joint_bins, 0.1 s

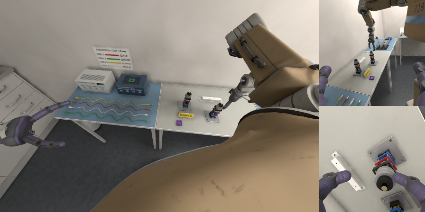R joints 94 32 126 93 47 -9 40, 222 -643 177, 11 -16 -98, -27 95 -18, 63, tips 0 -40 140, 0 39 141. L joints 57 42 -47 71 -84 56 97, 376 159 431, -23 -97 -7, -96 24 -12, 126, tips 0 75 146, 0 -74 147. Torso joints 738. Base. Camera 79 -37 747, 50 -29 -81, -50 -87 0

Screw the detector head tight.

128 131 127 137 128 109 120 134 128 126 129 128 128 128 128 128 128 128 128 128 128 255 128 128 128 128 128 128 128 128 128 128
